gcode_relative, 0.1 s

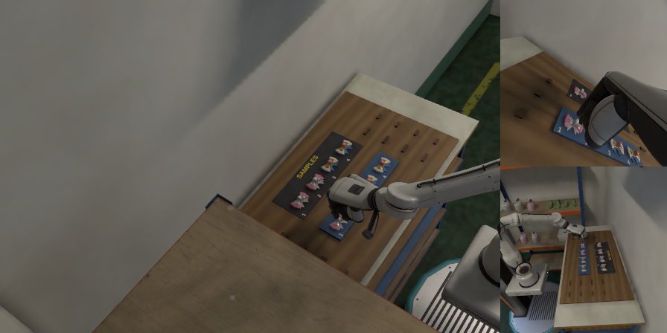R 536 245 928, 22 -2 -98, 97 -5 22, 0, tips 30 63 114, 24 67 177, 9 62 105, -14 57 94, -31 55 85. Base. Camera 72 996 2332, 45 -42 -79, -78 -62 -12

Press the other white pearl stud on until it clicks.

G91 G1 X0.4 Y14.7 Z11.8 A0.2 B1.3 C-0.1 S0.0
